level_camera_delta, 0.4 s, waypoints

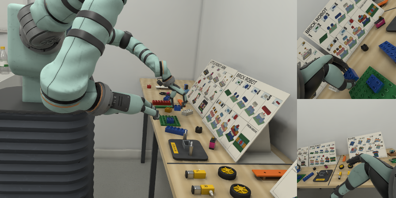R -20 199 581, 13 54 83, 99 0 -15, 81, tips 13 -10 103, 18 89 104, 3 90 105. L 168 379 1222, 0 100 1, -100 0 5, 27, tips 13 -19 104, 18 -59 105, 4 -59 105. Base. Camera 464, 2 28 96, 100 -7 0

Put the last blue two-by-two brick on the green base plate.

R500500501500500500500t500500500 L463536533499491501485t501491498i500505499m500504499 B500500500
